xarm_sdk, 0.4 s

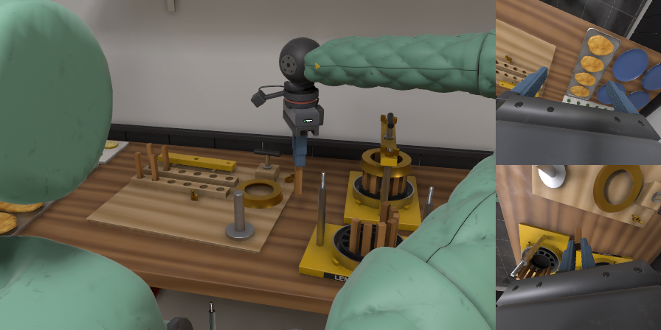R 759 -211 157, 0 0 -100, 95 30 0, 11. L 697 377 317, 0 0 -100, 0 100 0, 110. Camera -158 -247 582, 89 14 -43, 15 -99 -2
right.set_servo_cartesian([759.1, -211.4, 156.8, 179.7, -0.1, 107.6])
right.set_gripper_position(85)
left.set_servo_cartesian([696.6, 376.9, 316.5, -179.9, -0.1, 179.9])
left.set_gripper_position(850)

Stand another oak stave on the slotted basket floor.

right.set_servo_cartesian([710.4, -298.2, 163.6, 180.0, -0.1, 90.4])
right.set_gripper_position(0)
left.set_servo_cartesian([696.6, 376.6, 316.5, -180.0, -0.1, 180.0])
